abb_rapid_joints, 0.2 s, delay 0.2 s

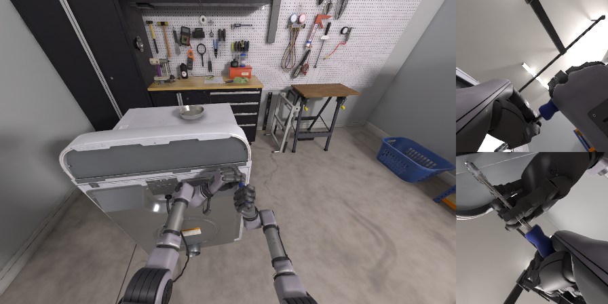R joints 35 -6 48 163 -98 83, 559 -89 962, -5 -42 91, -1 91 42, 0, tips 21 63 108, 22 41 65, 5 38 66, -11 34 61, -27 35 56. L joints 47 -4 47 122 -77 -95, 639 -55 907, 18 -98 -3, -1 3 -100, 0, tips 15 -42 123, 20 -48 125, 5 -47 123, -11 -48 121, -29 -49 108. Torso joints 262. Base. Head 0 40. Camera 243 0 1385, 76 0 -64, 0 -100 0
T_ROB_R: MoveAbsJ [34.9,-6.0,48.4,162.7,-98.1,83.3], vmax, fine, tool0;
T_ROB_R: g_MoveTo 0.0;
T_ROB_R: Set_thumb [21.1,63.3,107.8];
T_ROB_R: Set_index [21.5,40.7,64.6];
T_ROB_R: Set_middle [5.0,38.2,65.9];
T_ROB_R: Set_ring [-10.9,34.2,60.9];
T_ROB_R: Set_little [-26.6,35.1,55.7];
T_ROB_L: MoveAbsJ [47.0,-4.4,46.5,122.4,-77.3,-94.9], vmax, fine, tool0;
T_ROB_L: g_MoveTo 0.0;
T_ROB_L: Set_thumb [14.7,-41.8,123.1];
T_ROB_L: Set_index [20.5,-48.3,124.9];
T_ROB_L: Set_middle [5.0,-47.0,122.8];
T_ROB_L: Set_ring [-10.9,-48.4,121.1];
T_ROB_L: Set_little [-28.6,-49.5,108.4];
Set_torso [262.2];
Set_base [0.0,0.0,0.0];
Set_head [0.0,40.0];

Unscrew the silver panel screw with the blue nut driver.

T_ROB_R: MoveAbsJ [36.0,0.6,63.7,133.9,-92.9,89.8], vmax, fine, tool0;
T_ROB_R: Set_thumb [25.5,81.8,92.0];
T_ROB_R: Set_index [21.5,42.0,58.0];
T_ROB_R: Set_middle [5.0,42.6,64.0];
T_ROB_R: Set_ring [-10.9,36.7,54.0];
T_ROB_R: Set_little [-26.6,34.9,54.5];
T_ROB_L: MoveAbsJ [47.9,-4.0,45.0,122.8,-77.8,-95.3], vmax, fine, tool0;
T_ROB_L: Set_thumb [23.5,-79.6,100.8];
T_ROB_L: Set_index [18.5,-22.5,109.9];
T_ROB_L: Set_middle [5.0,-41.0,119.4];
T_ROB_L: Set_ring [-10.2,-43.0,118.6];
T_ROB_L: Set_little [-30.5,-48.7,108.1];
